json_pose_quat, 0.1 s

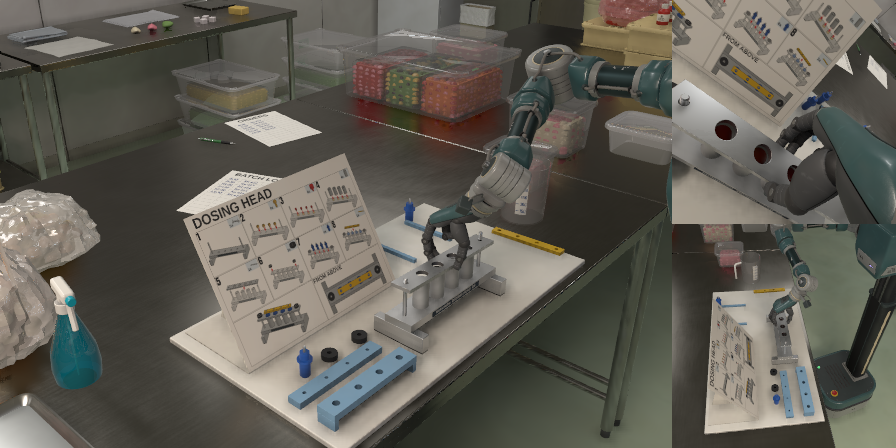R 485 10 133, 0 3 -100, 97 -24 -1, 40, tips 15 18 124, 23 73 126, 6 73 125, -10 43 56, -20 38 54. Base. Camera 63 1232 861, 43 -78 -45, -88 -47 -1
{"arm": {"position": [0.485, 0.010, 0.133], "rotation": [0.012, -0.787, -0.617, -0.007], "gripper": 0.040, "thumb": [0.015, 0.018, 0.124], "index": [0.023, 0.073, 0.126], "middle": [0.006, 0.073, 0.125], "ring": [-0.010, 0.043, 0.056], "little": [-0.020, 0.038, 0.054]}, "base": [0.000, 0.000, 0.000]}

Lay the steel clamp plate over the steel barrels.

{"arm": {"position": [0.485, 0.010, 0.138], "gripper": 0.025, "thumb": [0.018, 0.053, 0.112], "index": [0.021, 0.052, 0.120], "middle": [0.006, 0.058, 0.120], "ring": [-0.011, 0.042, 0.056], "little": [-0.019, 0.038, 0.054]}}
